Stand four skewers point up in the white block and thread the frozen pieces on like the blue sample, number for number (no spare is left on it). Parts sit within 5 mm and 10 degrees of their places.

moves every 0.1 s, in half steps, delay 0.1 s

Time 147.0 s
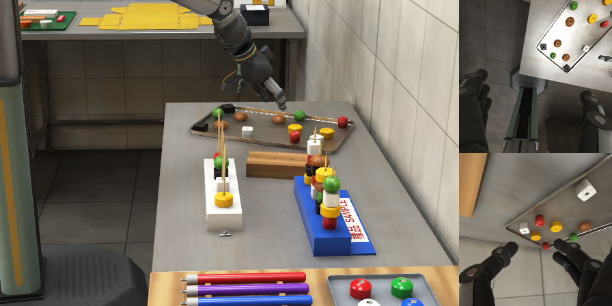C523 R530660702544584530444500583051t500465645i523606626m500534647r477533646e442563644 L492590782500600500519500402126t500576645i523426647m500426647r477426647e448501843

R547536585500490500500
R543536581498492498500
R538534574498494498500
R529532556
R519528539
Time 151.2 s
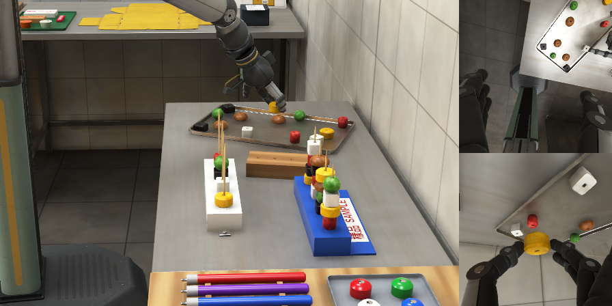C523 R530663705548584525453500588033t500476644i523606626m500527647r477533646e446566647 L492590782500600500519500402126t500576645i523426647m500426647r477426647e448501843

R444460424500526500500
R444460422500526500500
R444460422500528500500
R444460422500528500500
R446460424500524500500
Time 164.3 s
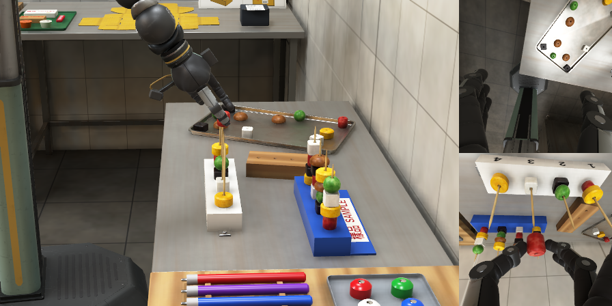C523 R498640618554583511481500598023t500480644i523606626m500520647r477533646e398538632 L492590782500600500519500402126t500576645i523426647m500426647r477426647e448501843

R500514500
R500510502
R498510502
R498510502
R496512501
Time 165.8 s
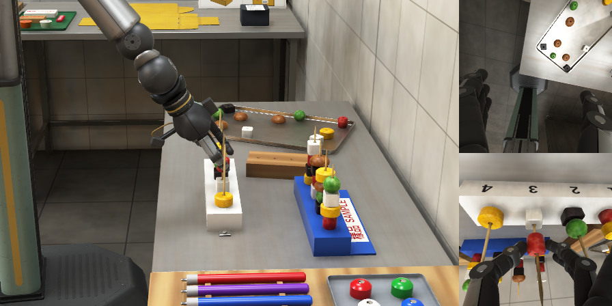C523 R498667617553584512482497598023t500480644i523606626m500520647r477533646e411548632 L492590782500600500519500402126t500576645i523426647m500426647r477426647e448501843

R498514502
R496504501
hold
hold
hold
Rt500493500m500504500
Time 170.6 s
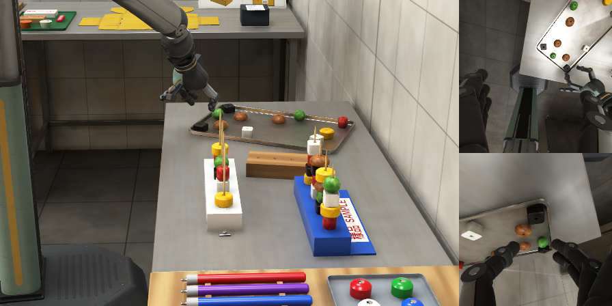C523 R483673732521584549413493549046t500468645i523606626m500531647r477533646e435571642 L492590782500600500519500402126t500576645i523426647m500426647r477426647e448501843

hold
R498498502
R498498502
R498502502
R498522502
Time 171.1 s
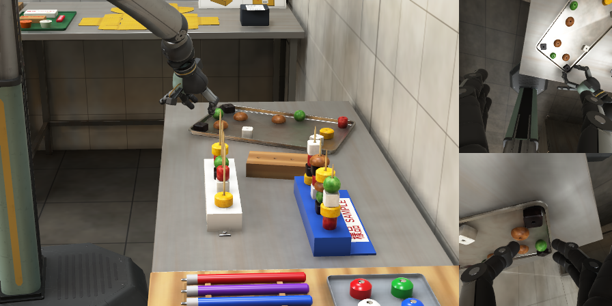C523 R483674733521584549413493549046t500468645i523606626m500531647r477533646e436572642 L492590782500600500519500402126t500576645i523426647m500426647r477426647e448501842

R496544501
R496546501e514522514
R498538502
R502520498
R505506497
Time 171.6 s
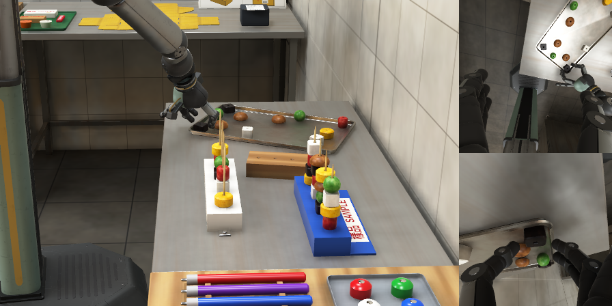C523 R483684733521584550413493549046t500468645i523606626m500531647r477533646e438576645 L492590782500600500519500402126t500576645i523426647m500426647r477426647e448501842

R509498495
R509496495
R509498495
R509502495
R506504497
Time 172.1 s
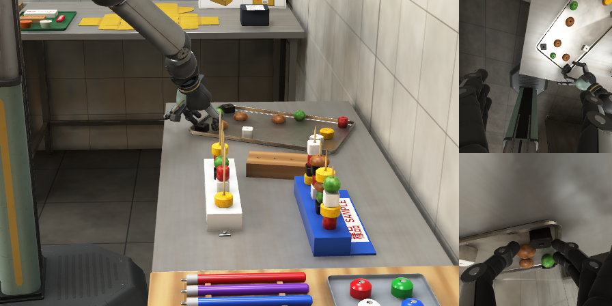C523 R485685731521584549413493549046t500468645i523606626m500531647r477533646e438576645 L492590782500600500519500402126t500576645i523426647m500426647r477426647e448501843

R504504499
R500502500
hold
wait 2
Rt500507500m500496500
hold
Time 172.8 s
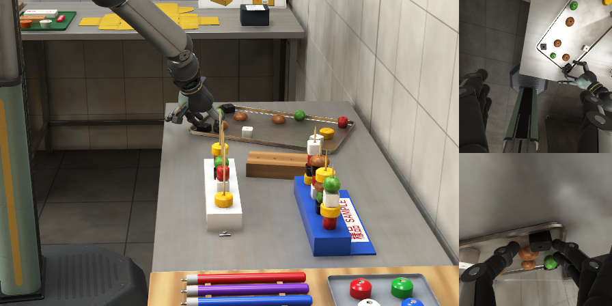C523 R486686731521584549413493549046t500468645i523606626m500531647r477533646e439577645 L492590782500600500519500402126t500576645i523426647m500426647r477426647e448501843

Rt500507500
Rt500506500m500496500
Rm500496500
Rm500496500
Rm500496500
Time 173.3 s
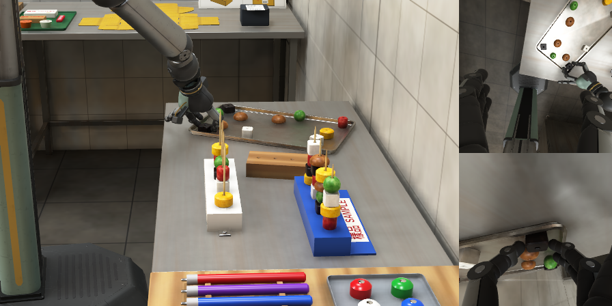C523 R486686731521584549413493549032t500476645i523606626m500526647r477533646e439577645 L492590782500600500519500402126t500576645i523426647m500426647r477426647e448501843

Rm500496500
Rm500496500
Rt500503499m500496500
Rm500495500
Rt500505498m500495499
R500494502t500505498m500494499
R498476500t500505498m500494498
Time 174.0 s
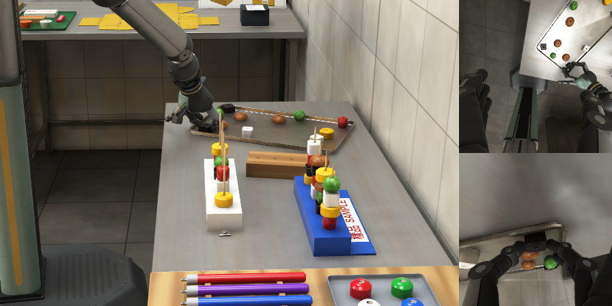C523 R486686731521584549413493549028t500477645i523606626m500523647r477533646e439577645 L492590782500600500519500402126t500576645i523426647m500426647r477426647e448501843

R498454498500502500500
R498434484500504500500
R501420466500506500500
R501416448500510500500
R503422434500514500500
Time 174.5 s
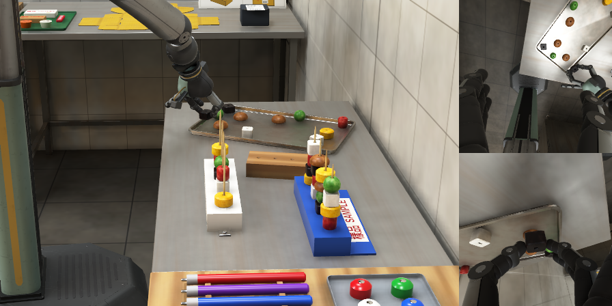C523 R487673727523584549415493552026t500478644i523606626m500522647r477533646e434568640 L492590782500600500519500402126t500576645i523426647m500426647r477426647e448501843

R504428428502516500500
R504428424502518500500
R505430422500520500500
R505432422500522500500
R505436420500524500500
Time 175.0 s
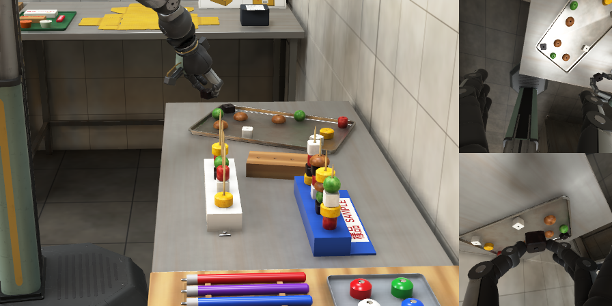C523 R489653707530584545424493565025t500479644i523606626m500521647r477533646e418551633 L492590782500600500519500402126t500576645i523426647m500426647r477426647e448501843

R503442418500524500500e438460496
R506452412500524500500
R507462406500526500500
R507474402500526500500
R506484400498526500500
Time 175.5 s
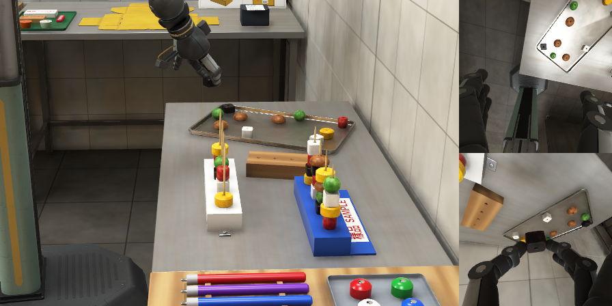C523 R491638680541584536443493582025t500479644i523606626m500521647r477533646e400537632 L492590782500600500519500402126t500576645i523426647m500426647r477426647e448502843

R506492398498526500500
R508496398500526500500
R508498398500526500500e490500501
R506500398498526500500e492508499
R506498400498524500500
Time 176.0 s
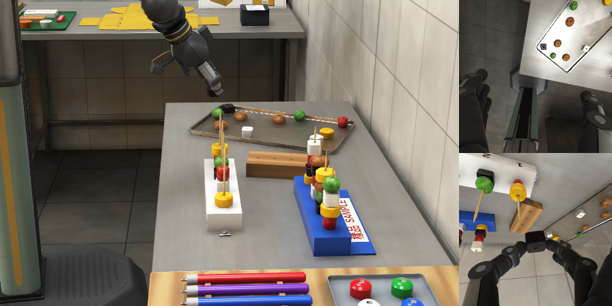C523 R494637652548584525465493593025t500479644i523606626m500521647r477533646e395535633 L492590782500600500519500402126t500576645i523426647m500426647r477426647e448502843

R508498398500522500500
R507498402500522500500
R508498400498522500500
R508498400498518500500
R508498400498516500500
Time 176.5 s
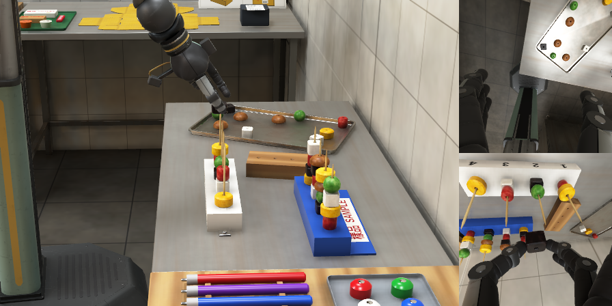C523 R497637623552585514485493599025t500479644i523606626m500521647r477533646e397536632 L492590782500600500519500402126t500576645i523426647m500426647r477426647e448501843

R507502408500514500500
R505504418500512498500
R504512442498508498500
R501516466498504500500
R498510488
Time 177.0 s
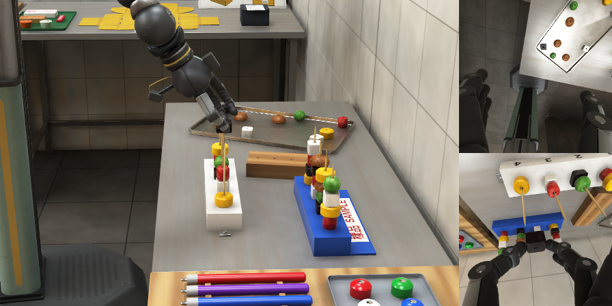C523 R499640602553584509495493600025t500479644i523606626m500521647r477533646e403540632 L492590782500600500519500402126t500576645i523426647m500426647r477426647e448501843

hold
hold
R498496502
R498498502
R500506500504500501500
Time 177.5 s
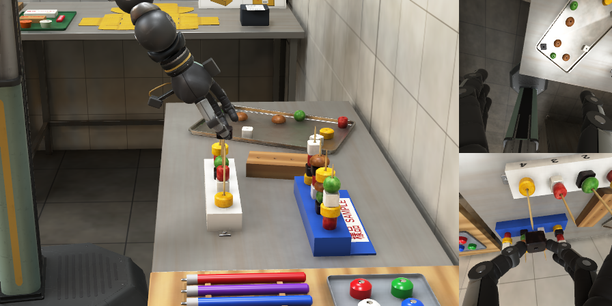C523 R499641601553584508495493600025t500479644i523606626m500521647r477533646e403540632 L492590782500600500519500402126t500576645i523426647m500426647r477426647e448501843

R500512498508500501500
R500512500
R498510502
R497508504
R496508501
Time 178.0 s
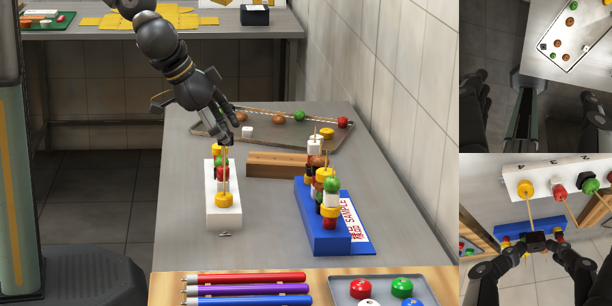C523 R500644600552584511495490599025t500479644i523606626m500521647r477533646e406543632 L492590782500600500519500402126t500576645i523426647m500426647r477426647e448501843

R496512501
R496518499
R496530497
R494542497
R496548499
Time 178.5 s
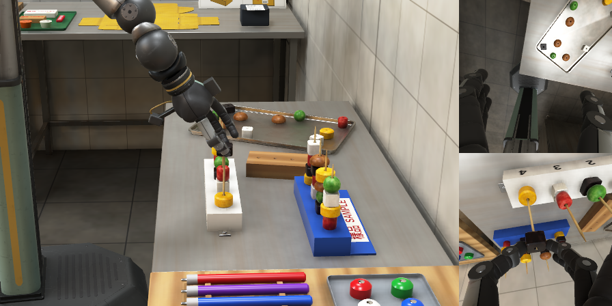C523 R499650600552584511495490599025t500479644i523606626m500521647r477533646e408545632 L492590782500600500519500402126t500576645i523426647m500426647r477426647e448501843

R498550502
R498550502
R498548502
R497548504
R497546504
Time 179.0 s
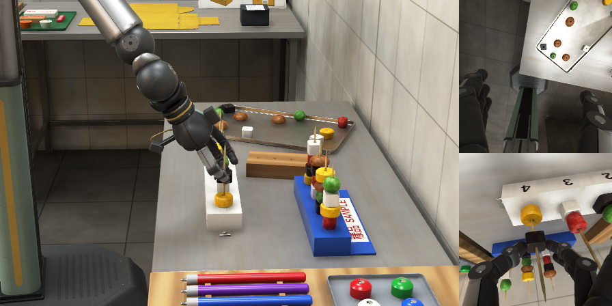C523 R499665599552584511495490599025t500479644i523606626m500521647r477533646e416552633 L492590782500600500519500402126t500576645i523426647m500426647r477426647e448501843

R498532502
R496516501
R498502502
hold
hold
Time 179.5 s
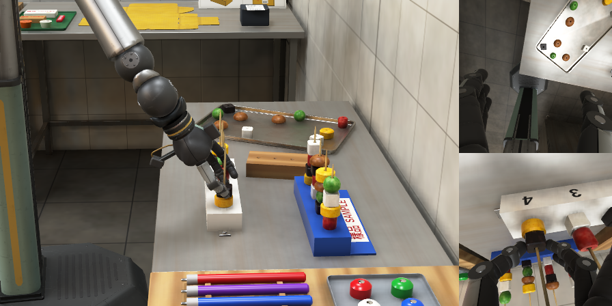C523 R499671599553584511495490599025t500479644i523606626m500521647r477533646e420557634 L492590782500600500519500402126t500576645i523426647m500426647r477426647e448501843

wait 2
Rt500493500m500504500
Rt500494500
Rm500503499
Rt500493500m500504500
Rt500495501m500505500
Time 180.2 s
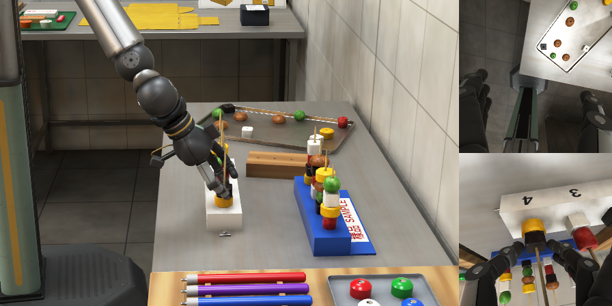C523 R499671600552584511495490599033t500474644i523606626m500524646r477533646e420557634 L492590782500600500519500402126t500576645i523426647m500426647r477426647e448501843

hold
hold
hold
hold
R480478497
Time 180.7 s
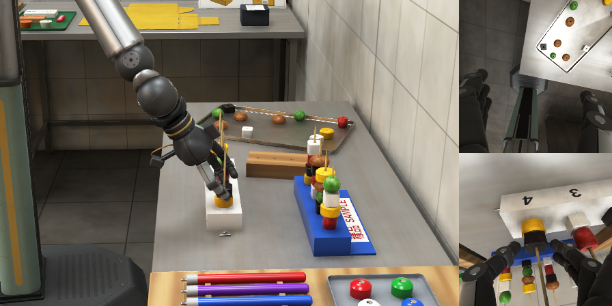C523 R499671599552584511495490599042t500469645i523606626m500529646r477533646e420557634 L492590782500600500519500402126t500576645i523426647m500426647r477426647e448501843

R461456493
R453428492500498500500
R456410494500496500500e437448491
R474404496500494498500
R495406503500492498500
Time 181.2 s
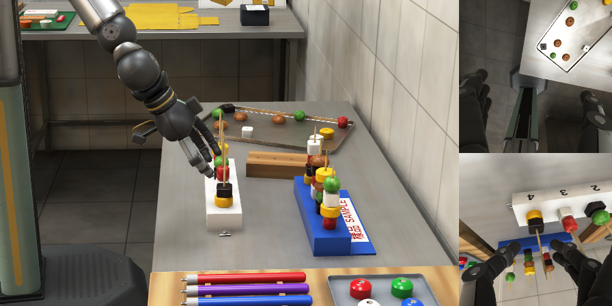C523 R490653597553584512493490599042t500469645i523606626m500529646r477533646e405544632 L492590782500600500519500402126t500576645i523426647m500426647r477426647e448501843

R524422515498490500500
R551442527498488500500
R572468538500488500500
R584484550500488500500
R578494567498486500500
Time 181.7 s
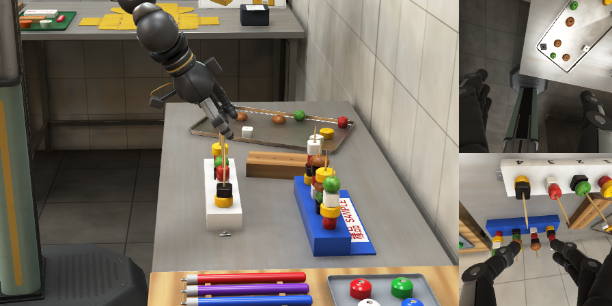C523 R502640604552584516484491598042t500469645i523606626m500529646r477533646e406541632 L492590782500600500519500402126t500576645i523426647m500426647r477426647e448502843

R564496579496484497500
R540496594496484497500
R520496604498484500500
R514500605498484498500
R518510605498482498500
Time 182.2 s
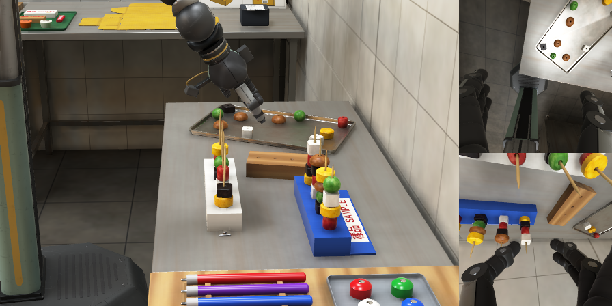C523 R516640631549584522468494594042t500469645i523606626m500529646r477533646e413544633 L492590782500600500519500402126t500576645i523426647m500426647r477426647e448501843

R528520603498482500500
R537528598498482500500
R544532591498484498500
R549534587498484498500
R549536585496484497500
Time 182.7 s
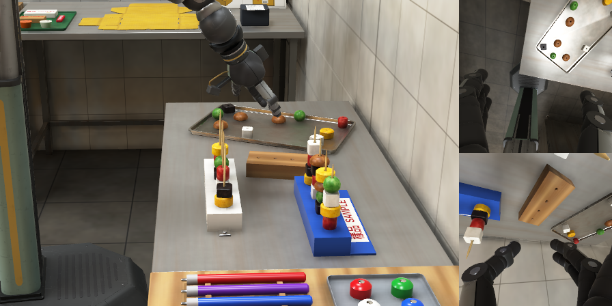C523 R527648656546584529452496588042t500469645i523606626m500529646r477533646e424554635 L492590782500600500519500402126t500576645i523426647m500426647r477426647e448501843

R551536586496484497500
R551536586498484500500
R551536586498484500500
R551538586498486498500e571544544
R551538586496488497500e572542550
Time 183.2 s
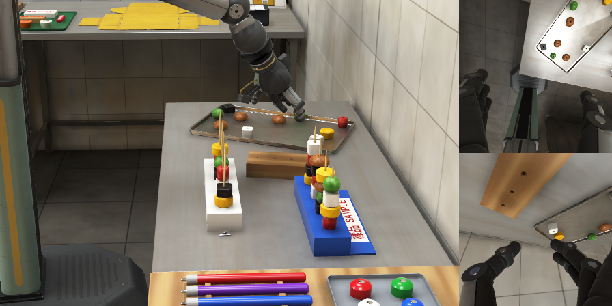C523 R539658677542584533441498581042t500469645i523606626m500529646r477533646e438566642 L492590782500600500519500402126t500576645i523426647m500426647r477426647e448501843

R553534586496488497500
R549536585498490500500
R545538583498492500500
R542536574498494498500
R533534557
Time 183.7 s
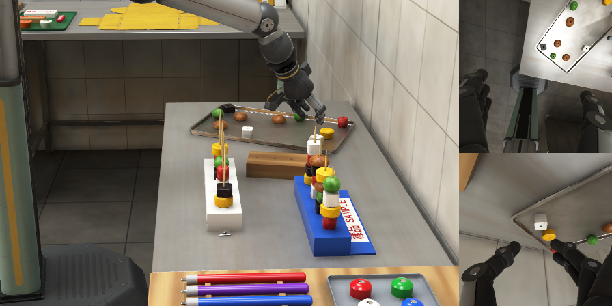C523 R555670702540584536432500574042t500469645i523606626m500529646r477533646e458579660 L492590782500600500519500402126t500576645i523426647m500426647r477426647e448501843

R519528535
R508514517
R499504506500500500500
hold
hold
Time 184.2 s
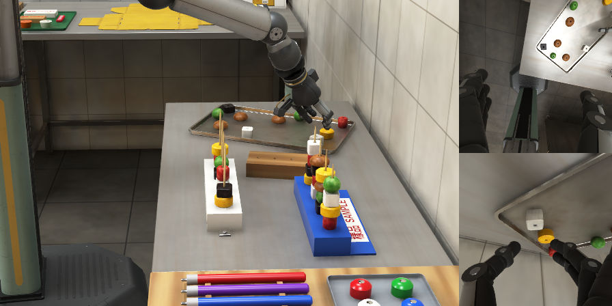C523 R558675707539584536432500574042t500469645i523606626m500529646r477533646e461582666 L492590782500600500519500402126t500576645i523426647m500426647r477426647e448501843

R496524501500502500500
R496550501500504500500
R496554501
R498540502
R496522501
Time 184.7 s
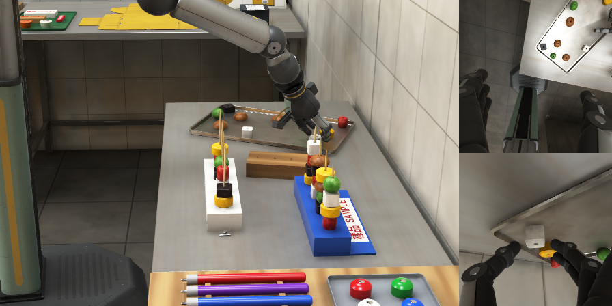C523 R558684707540584536433500575042t500469645i523606626m500529646r477533646e462586669 L492590782500600500519500402126t500576645i523426647m500426647r477426647e448501843

hold
hold
hold
Rt500506501m500497501
hold
Rt500506500m500496500
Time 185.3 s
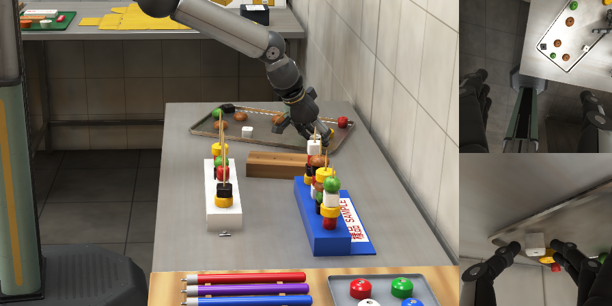C523 R557686707540584536433500575041t500470645i523606626m500529647r477533646e463587671 L492590782500600500519500402126t500576645i523426647m500426647r477426647e448501843

Rt500507500m500495500
Rm500495499
Rm500495500
Rm500496500
Rm500497500
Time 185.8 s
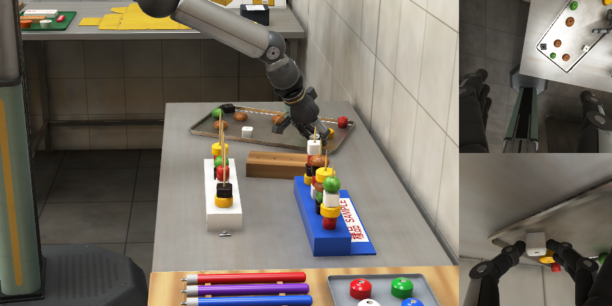C523 R557686707540584536433500575026t500478646i523606626m500522647r477533646e463587671 L492590782500600500519500402126t500576645i523426647m500426647r477426647e448501843

Rt500502498m500495499
Rm500494499
hold
Rt500503498m500494498
R498494502t500504499
R496474501
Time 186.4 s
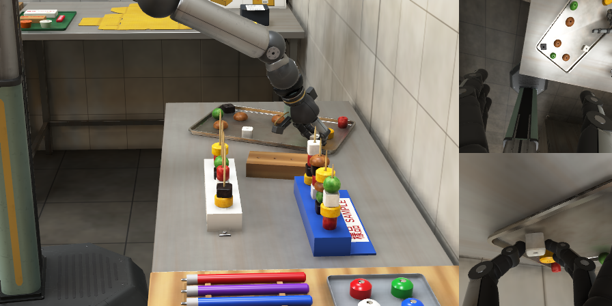C523 R557686707540584536434500575024t500478644i523606626m500520647r477533646e463587671 L492590782500600500519500402126t500576645i523426647m500426647r477426647e448501843

R492452497500502500500
R478434485500504500500
R460426470500508500500
R440430453500514500500
R429440444502520500500
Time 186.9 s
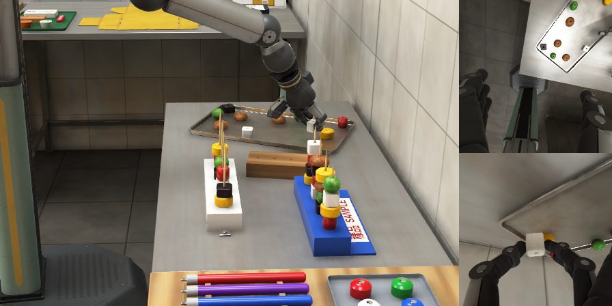C523 R552671702542584533437500578022t500479644i523606626m500519646r477533646e453579655 L492590782500600500519500402126t500576645i523426647m500426647r477426647e448501843

R425450441502522500500
R425454441502524500500
R426454439502526500500
R424454439500528502500
R422454439500528502500
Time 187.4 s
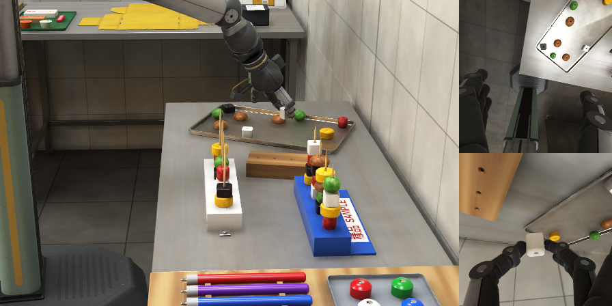C523 R532658684548584523457500590022t500479644i523606626m500519646r477533646e432564639 L492590782500600500519500402126t500576645i523426647m500426647r477426647e448501843

R424456439502528500500
R424456437502528500500
R424456439500526500500
R424454437500524500500e433428491
R426456439500522500500e428438494
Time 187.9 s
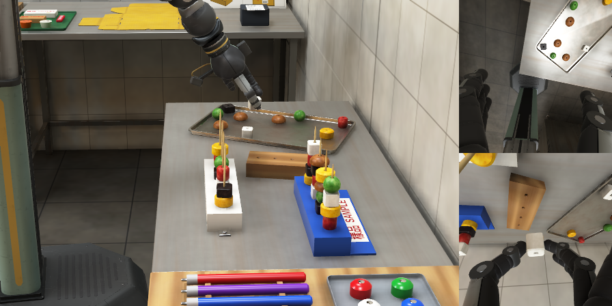C523 R514648668552584511480499598022t500479644i523606626m500519646r477533646e417547633 L492590782500600500519500402126t500576645i523426647m500426647r477426647e448502843

R431460444502518500500e439442502
R440470451502512500500e449448505
R454490465500506502500
R475500478
R487506490
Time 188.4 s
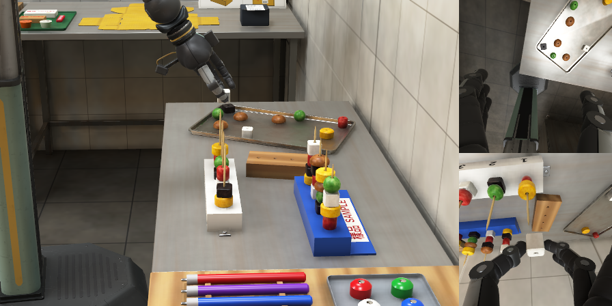C523 R497639654553585504495498600022t500479644i523606626m500519646r477533646e401532633 L492590782500600500519500402126t500576645i523426647m500426647r477426647e448502843

hold
R498498502
hold
R498498502
R498506502
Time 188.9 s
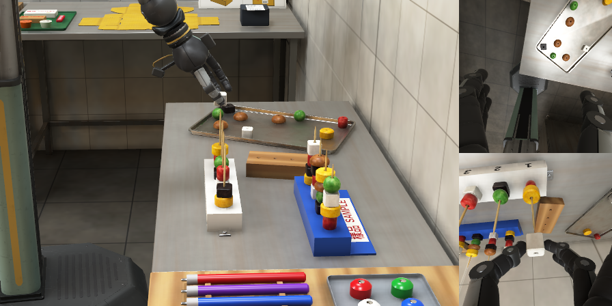C523 R496640653553585504495499600022t500479644i523606626m500519646r477533646e400531633 L492590782500600500519500402126t500576645i523426647m500426647r477426647e448502843

R500512502502500498500
R500514502
R498510502500500500500
R496510501
R498510502
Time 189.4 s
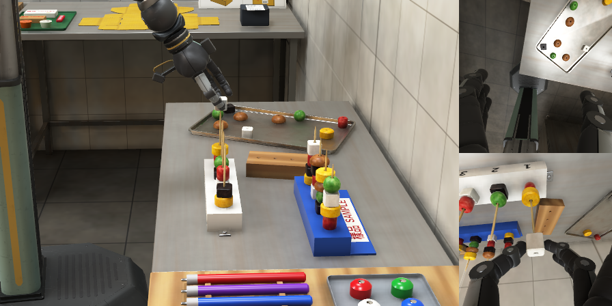C523 R496644653553585505495498600022t500479644i523606626m500519646r477533646e402533633 L492590782500600500519500402126t500576645i523426647m500426647r477426647e448502843

R498512502
R498516500
R496528499
R494540499
R496546499
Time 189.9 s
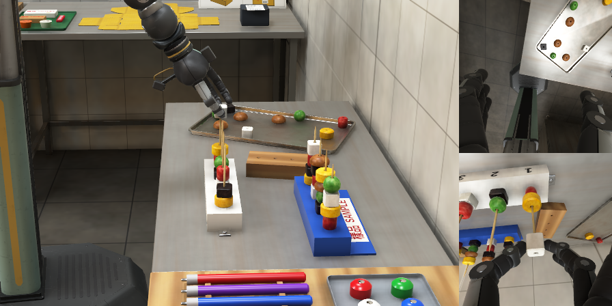C523 R496649652553585505495498600022t500479644i523606626m500519646r477533646e404535633 L492590782500600500519500402126t500576645i523426647m500426647r477426647e448502843

R498546500
R498546502
R498542502
R498530502
R496514501
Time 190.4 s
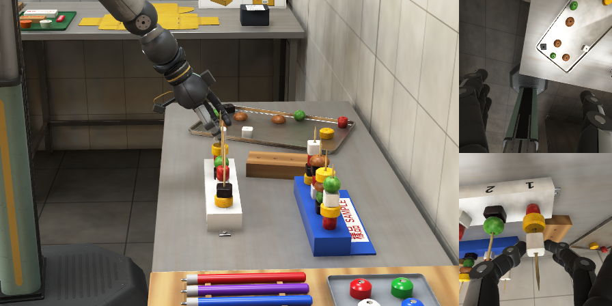C523 R496662652553585505494498600022t500479644i523606626m500519646r477533646e411542632 L492590782500600500519500402126t500576645i523426647m500426647r477426647e448502843

R496504501
hold
hold
hold
Rt500493500m500503499
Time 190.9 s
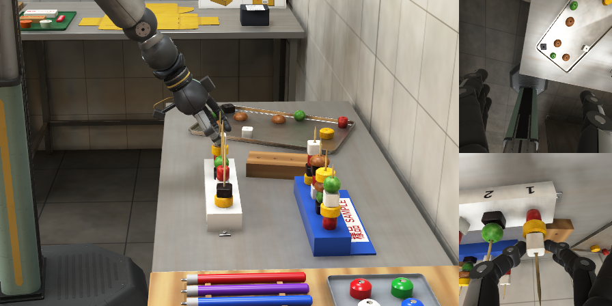C523 R496664652553585505495498600022t500479644i523606626m500519646r477533646e412544632 L492590782500600500519500402126t500576645i523426647m500426647r477426647e448502843

Rt500494500
hold
Rt500493500m500505500
Rm500506501
Rm500506501
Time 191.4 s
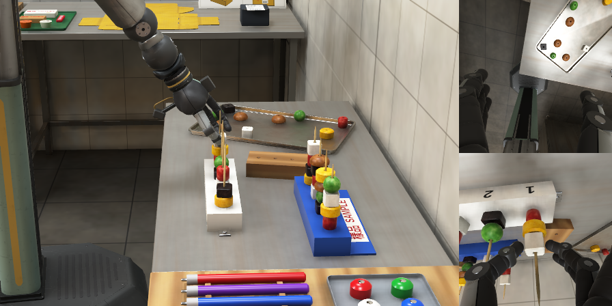C523 R496664652553585505495498600035t500471644i523606626m500524646r477533646e412544632 L492590782500600500519500402126t500576645i523426647m500426647r477426647e448502843

Rt500498501m500506501
hold
hold
R484476500
R472450498
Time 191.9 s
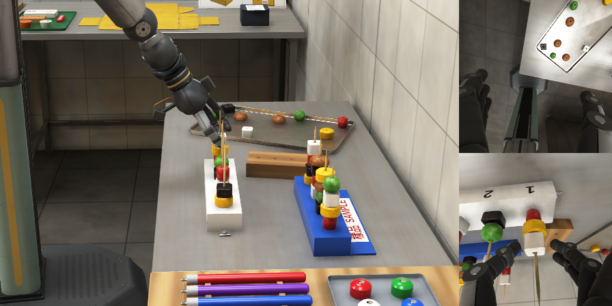C523 R495663652553585505494498600042t500469645i523606626m500529646r477533646e410542632 L492590782500600500519500402126t500576645i523426647m500426647r477426647e448502843

R468426498
R474414500
R491420509e459460506
R511436520500498500500
R537456539
